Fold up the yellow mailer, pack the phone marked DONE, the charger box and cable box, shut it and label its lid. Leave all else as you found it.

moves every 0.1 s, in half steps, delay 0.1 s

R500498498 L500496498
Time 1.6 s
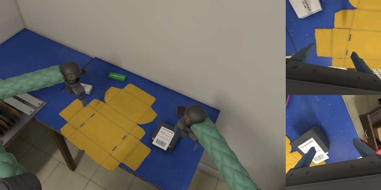C552 R564756383500600500569500428110e613718268 L426761443500600500569500428110e309727401

R500494498 L500492498
R499482496e497490508 L500482498e507476507
R499468496e497474508 L499468496e505460505
R499454496e497462508 L499454496e505448505
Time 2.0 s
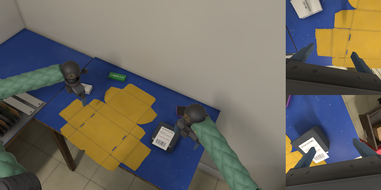C552 R564754383500600500569500428110e613717268 L426758444500600500569500428110e309726401

R499446496e495456511 L499444496e507444507
R502440498e495452511 L500438498e507442509
R502450498e495460511 L500450498e507448507
R500458498e495466511 L500458498e507450507
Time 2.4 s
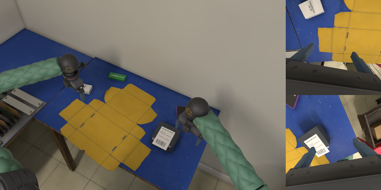C552 R564743383500600500569500428110e613707268 L426747443500600500569500428110e309716401

R500454498e495462511 L502454498e507446507
R499450496e497458508 L499452496e507442507
R499450496e497458508 L499450496e505444505
R499452496e495460511 L499450496e507446507
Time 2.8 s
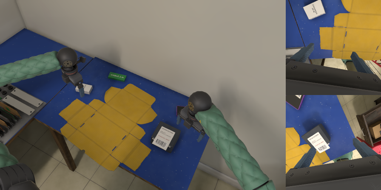C552 R564734383500600500569500428110e613698268 L426738444500600500569500428110e309707401

R500454498e495460511 L499452496e507444507
R500458498e495462511 L499456496e505444505
R500466498e497466508 L500466498e505446505
R499480496 L500478498e507462507
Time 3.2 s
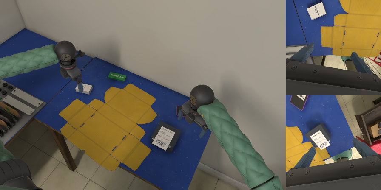C552 R564725383500600500569500428110e613688268 L426729443500600500569500428110e309697401

hold
hold
hold
hold
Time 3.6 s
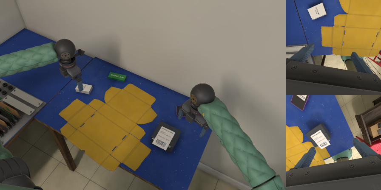C552 R564724383500600500569500428110e613686268 L426728444500600500569500428110e309694401

hold
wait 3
L501498496
hold
L499498496
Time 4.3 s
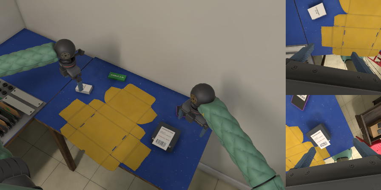C552 R564723383500600500569500428110e613685268 L426728443500600500569500428110e309694401

L499498496500498498500
L499500496
L501500496
L501500496e507498507
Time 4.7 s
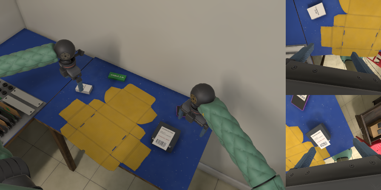C552 R564723383500600500569500428110e613685268 L426728443501600500570499429110e309695401

L501500496498498500500e509504509
L501500496498498498500e507498507
L501504496e507492507
L501504496500498498500e505494505
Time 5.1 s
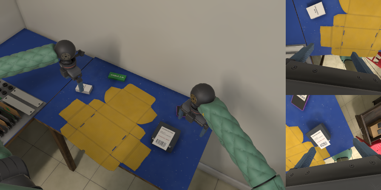C552 R564724383500600500569500428110e613685268 L427729443501600499571498429110e309697401

L503502495e507498507
L503502494498498498500e507498507
L503502494498498498500e509494509
L505504495498498498500e505496507
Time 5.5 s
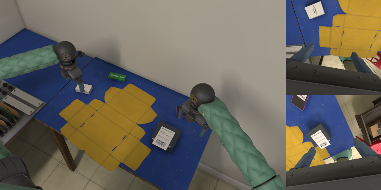C552 R564723383500600500569500428110e613685267 L427731443502600498572497430110e309699401

L505504495498498498500e509498509
L505504495e512496511
L507508493498498498500e512498511
L509506493e507494509
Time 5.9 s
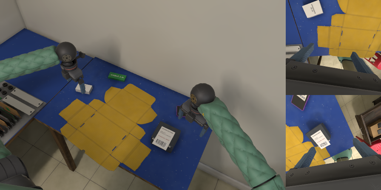C552 R564724383500600500569500428110e613685268 L428733442503600496572495431110e310701401

L509504493497498496500e509496509
L509504493e509498509
L511506492498498498500e510496511
L511506490498498498500e514496512
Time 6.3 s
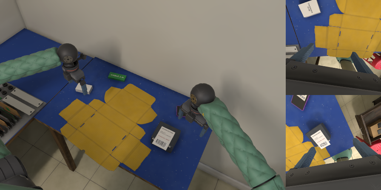C552 R564723383500600500569500428110e613685268 L431735442505600494573492432110e311704402

L513508490497498496500e512496511
L515506492497498496500e510492511
L515506490e512494513
L517506490498500498500e514496514
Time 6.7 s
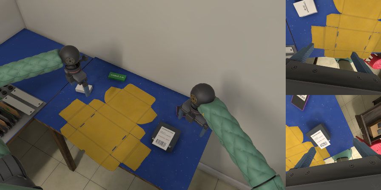C552 R564723383500600500569500428110e613685268 L434737440507599493574490434110e313707403

L519508489497500496500e516496514
L519506489497500496500e516496514
L518506487498500498500e514496514
L520506487498500498500e518500516
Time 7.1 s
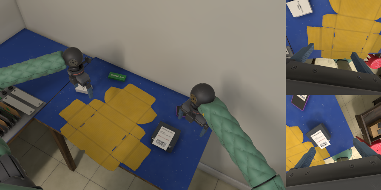C552 R564723383500600500569500428110e613685268 L438739439509599491574487434110e316710404

L521504489497500496500e520502515
L523504489e520506515
L522504487498500498500e525510517
L524502487498500498500e525512517
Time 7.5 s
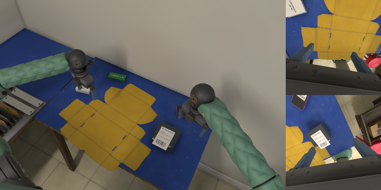C552 R564724383500600500569500428110e613685268 L443741437511599489574485434110e318711407

L525502489498502498500e526520517
L527502488498502498500e531524518
L528502486e531524518
L528500486498500498500e533526518
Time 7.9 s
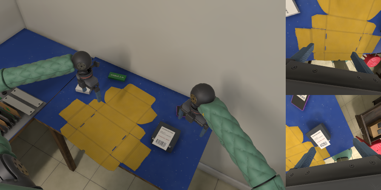C552 R564723383500600500569500428110e613685268 L449742435511599487573483434110e323711410

L528498486498502498500e533526518
L530498486500502498500e533524518
L530498486500502498500e535522517
L528498486500502498500e535518517
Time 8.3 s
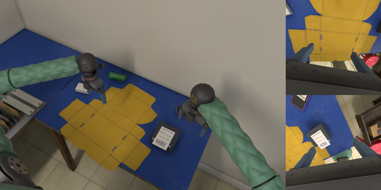C552 R564723383500600500569500428110e613685268 L455743433512598486572482434110e328712413

L530496486e537516519
L530496486500502500500e539514521
L530494486500504500500e539510521
L528494486e537508519
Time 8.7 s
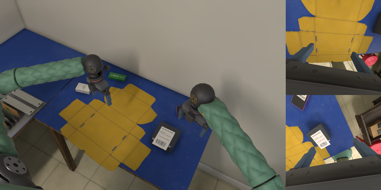C552 R564723383500600500569500428110e613685268 L462743431512598485571481433110e333713417

L528494486500502500500e535506519
L528494486502502500500e537504519
L528492486502502500500e537502519
L526492486502502500500e539496519
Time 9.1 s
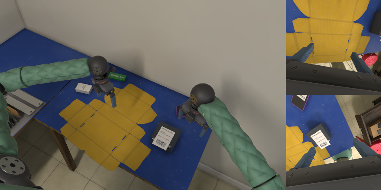C552 R564724383500600500569500428110e613685268 L468743428512598485570482431110e339712420

L524492487502504502500e537496519
L525490489e537494519
L525490489502502502500e533498518
L523490489e537492517
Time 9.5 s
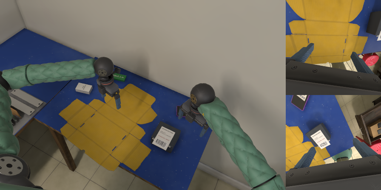C552 R564723383500600500569500428110e613685268 L474741426510599486569483429110e344709424

L521490489502502502500e530492516
L521490489502502502500e530490516
L519490489502502502500e534490515
L519488491504502501500e528490514
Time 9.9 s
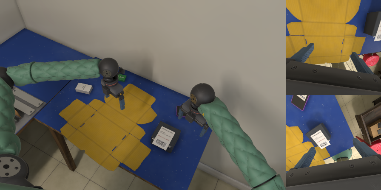C552 R564723383500600500569500428110e613685268 L478740424509599488568485428110e349706427

L517490492504502501500e530486514
L515490492502502502500e526484513
L513490492503502504500e526488513
L513488492505500503500e526488513
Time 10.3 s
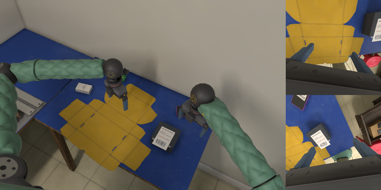C552 R564723383500600500569500428110e613685268 L482739423507599490567488427110e353702429

L513490492504500501500e528482512
L511490494504500501500e526482511
L509488495e525488509
L509488495502500502500e523486509
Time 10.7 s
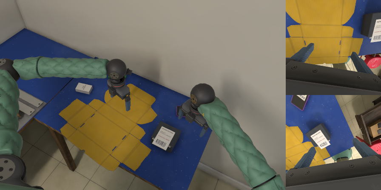C552 R564724383500600500569500428110e613685268 L485737422505600493567491426110e357698431

L507490495505502503500e521488509
L508490497e525488509
L507492495502500502500e519486507
L506492497502500502500e521484507
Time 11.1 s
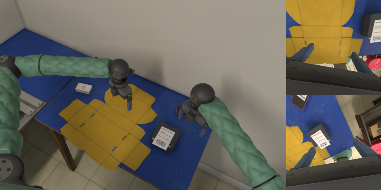C552 R564723383500600500569500428110e613685268 L487736422503600495567494426110e359694432

L506490497504500501500e521484507
L506490497504500501500e521488507
L503490495502500502500e519492505
L502492498502500502500e513494504
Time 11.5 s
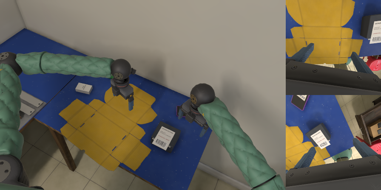C552 R564724383500600500569500428110e613686268 L488735422502600497567496426110e361690433

L502492498e513490504
L502496498502500502500e517490506
L504494497e517494504
Re499498508 L504492497502500502500e515496504
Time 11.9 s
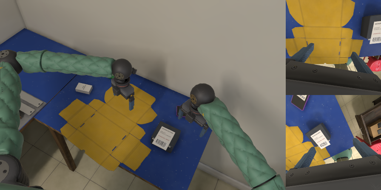C552 R564724383500600500569500428110e613686268 L488734422501600498567498426110e362687434

L501492496e513494504
L499496496e513498504
L500494498502500500500e512498502
L500494498
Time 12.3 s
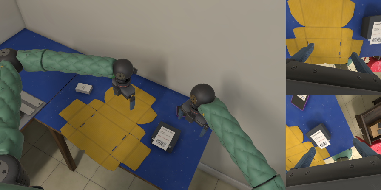C552 R564723383500600500569500428110e613685268 L489733422500600499567499426110e363686434

hold
hold
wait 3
L501496496
L501494494
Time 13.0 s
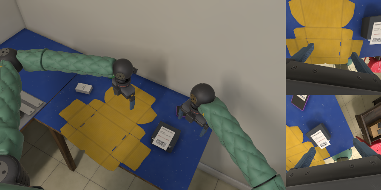C552 R564723383500600500569500428110e613685268 L489733422500600500567500426110e363685434

hold
hold
hold
B498503501
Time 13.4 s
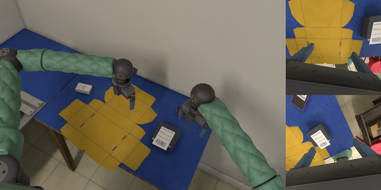C552 R564723383500600500569500428110e613685268 L489733422500600500567500426110e363685434

B495510505
B489519510
B484527515
B479535519
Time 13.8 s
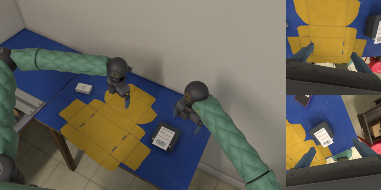C552 R556724387500600500571500429110e608685272 L480733424500600500568500427110e355685434

B475542523
B472547525
B471549527
B470550528
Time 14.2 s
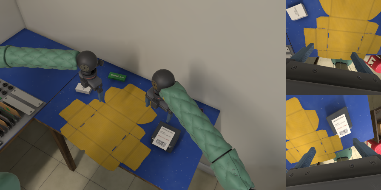C552 R524723401500600500576500434110e587685288 L446733433500600500573500432110e324685434

B471548527
B473545525
B476539522
B480533518
